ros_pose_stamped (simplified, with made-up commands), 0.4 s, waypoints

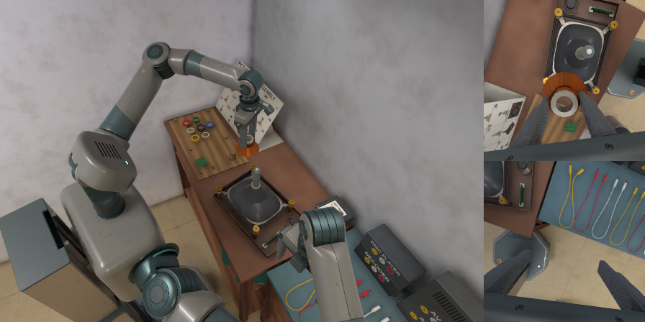R 348 -400 379, 0 0 -100, 0 -100 0, 128. L 591 98 321, 0 0 -100, -94 -35 0, 54. Base. Camera 54 -508 1144, 42 50 -76, 78 -63 2
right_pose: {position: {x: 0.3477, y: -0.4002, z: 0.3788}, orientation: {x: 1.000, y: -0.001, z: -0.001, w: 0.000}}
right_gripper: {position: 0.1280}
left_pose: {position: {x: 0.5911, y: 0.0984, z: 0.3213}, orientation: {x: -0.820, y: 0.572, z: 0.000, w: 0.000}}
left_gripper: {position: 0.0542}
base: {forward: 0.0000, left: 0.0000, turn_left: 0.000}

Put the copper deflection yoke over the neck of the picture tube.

right_pose: {position: {x: 0.3477, y: -0.4005, z: 0.3788}, orientation: {x: 1.000, y: -0.001, z: -0.001, w: 0.000}}
left_pose: {position: {x: 0.5608, y: 0.0072, z: 0.3220}, orientation: {x: -0.820, y: 0.572, z: -0.001, w: -0.001}}
left_gripper: {position: 0.0443}
base: {forward: 0.0001, left: -0.0002, turn_left: 0.000}
